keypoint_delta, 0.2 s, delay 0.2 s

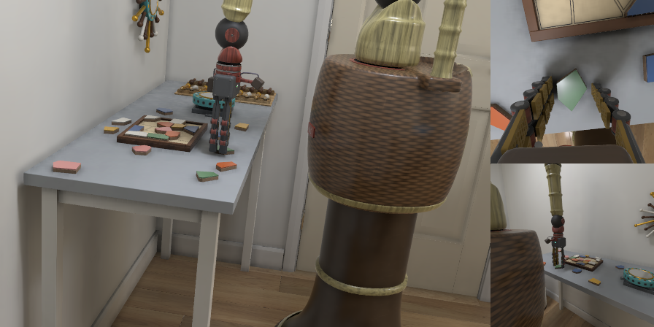R -17 429 1512, 0 100 0, 21 0 98, 57. Base. Camera 457, 3 30 95, 99 -10 0

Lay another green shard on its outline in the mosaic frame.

R501501500502499514496499484 B500500500
